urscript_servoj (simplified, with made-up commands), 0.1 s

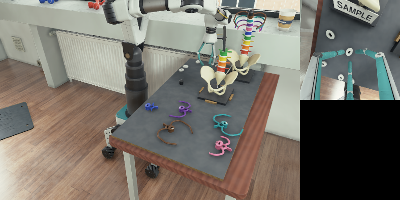R joints 108 -4 -118 86 -74 63 3, 432 177 799, 0 0 -100, -17 -98 0, 42, tips 0 -28 199, 24 13 200, -24 14 200. Torso joints 287. Base. Camera 817 -1170 1451, -43 71 -55, 87 50 -4
servoj([1.8810, -0.0748, -2.0550, 1.4923, -1.2857, 1.1071, 0.0482])
rq_move(193)
set_thumb([0.000, -0.028, 0.199])
set_index([0.024, 0.013, 0.200])
set_middle([-0.024, 0.014, 0.200])
set_torso([0.287])
set_base([0.000, 0.000, 0.0000])

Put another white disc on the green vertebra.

servoj([1.8718, -0.0778, -2.0600, 1.4874, -1.2905, 1.1002, 0.0524])
set_middle([-0.024, 0.014, 0.199])
set_base([0.000, 0.000, 0.0001])
